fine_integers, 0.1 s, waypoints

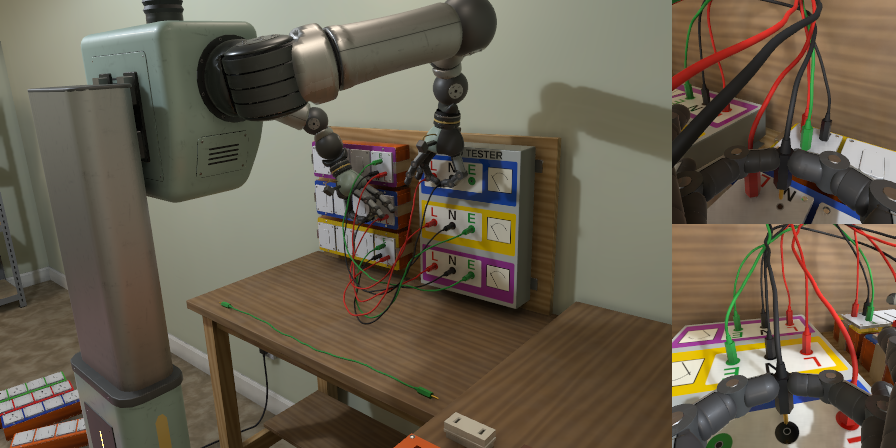R 644 -141 324, 8 18 -98, -5 98 18, 5, tips 0 -13 129, 23 78 145, 0 10 131, -23 78 145. L 641 97 198, 7 -49 -87, 3 87 -49, 4, tips 0 12 129, 23 -78 145, 0 -10 132, -23 -78 145. Base. Camera -456 -908 626, 67 69 -28, 70 -71 -6
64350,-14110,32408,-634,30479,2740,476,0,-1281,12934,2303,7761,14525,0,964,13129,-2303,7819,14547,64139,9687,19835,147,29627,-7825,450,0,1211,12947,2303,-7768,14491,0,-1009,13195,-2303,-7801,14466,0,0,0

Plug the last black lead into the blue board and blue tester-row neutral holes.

64814,-14069,32415,-500,30501,2784,0,0,848,11264,2303,7803,14502,0,-2344,10028,-2303,7838,14514,64478,9646,19836,188,29526,-7813,0,0,-989,11164,2303,-7886,14427,0,2487,9873,-2303,-7811,14458,92,7,2
